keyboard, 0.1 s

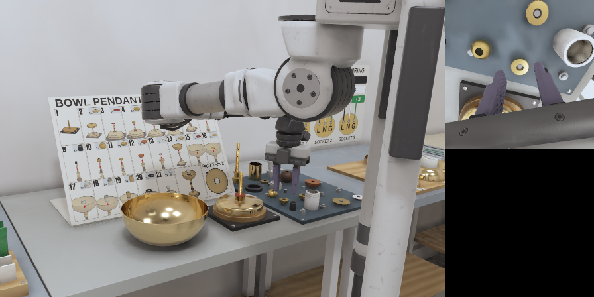R 184 378 1143, 0 100 -1, 90 -1 -44, 38. Base. Camera 425, 1 23 97, 100 -4 0

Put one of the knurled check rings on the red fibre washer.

-
